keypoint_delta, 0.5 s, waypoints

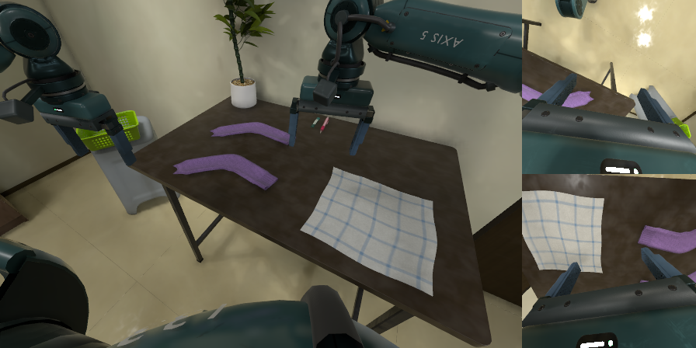R 124 242 351, 0 100 0, -97 0 26, 110. L -321 260 340, 0 100 0, -97 0 25, 110. Base. Camera 1156, 0 68 73, 100 0 0

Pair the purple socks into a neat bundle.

R500500500 L500500500 B554576532
